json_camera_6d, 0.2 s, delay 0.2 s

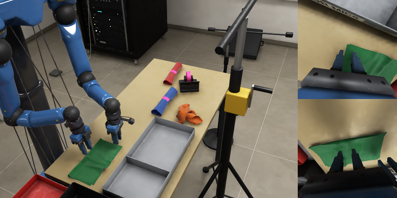R -306 252 1518, 22 82 52, 47 -56 69, 28. L -164 211 1589, 5 81 59, -31 57 -76, 26. Base. Camera 1165, -6 -80 -60
{"right": {"position": [-0.306, 0.252, 1.518], "rotation": [-0.857, -0.098, 0.506, 0.468, -0.558, 0.685], "gripper": 0.028}, "left": {"position": [-0.164, 0.211, 1.589], "rotation": [0.948, 0.147, -0.283, -0.315, 0.573, -0.757], "gripper": 0.026}, "base": [0.000, 0.000, 0.000]}

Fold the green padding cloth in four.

{"right": {"position": [-0.306, 0.252, 1.518], "rotation": [-0.857, -0.098, 0.506, 0.468, -0.558, 0.685], "gripper": 0.028}, "left": {"position": [-0.167, 0.227, 1.586], "rotation": [0.890, 0.234, -0.391, -0.452, 0.557, -0.697], "gripper": 0.026}, "base": [0.000, 0.000, 0.000]}
